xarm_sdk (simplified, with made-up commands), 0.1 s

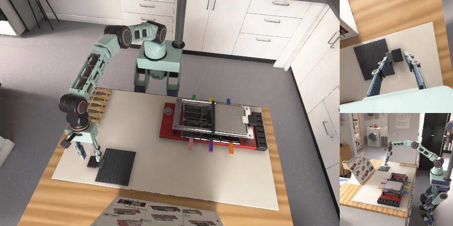R 750 -158 81, 24 1 -97, 0 -100 -1, 54. Base. Camera 1040 194 892, -57 -4 -82, -13 99 4
arm.set_servo_cartesian([750.2, -158.1, 81.0, -179.7, -14.0, 0.1])
arm.set_gripper_position(330)
base.move(0.0, 0.0, 0.0)

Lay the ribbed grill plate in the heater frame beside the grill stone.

arm.set_servo_cartesian([752.9, -162.7, 77.3, -180.0, -14.4, 0.1])
